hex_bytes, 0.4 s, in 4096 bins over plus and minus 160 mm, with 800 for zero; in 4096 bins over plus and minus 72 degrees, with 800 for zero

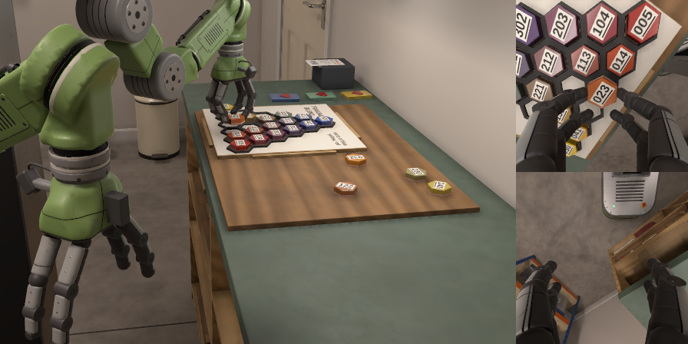R -177 406 579, 0 100 0, 45 0 89, 126, tips 18 -74 147, 18 74 147, -18 74 147, -18 -74 147. L -60 487 1470, 0 100 0, -79 0 -61, 38, tips 18 27 147, 18 -27 146, -18 -20 145, -18 21 146. Base. Camera 554, 1 40 92, 100 -2 0

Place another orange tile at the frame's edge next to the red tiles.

8008008008008008000008008008008008008008008008008008008007CB80F8518007FE7C4D09800800800800800800800800800800800800800800800
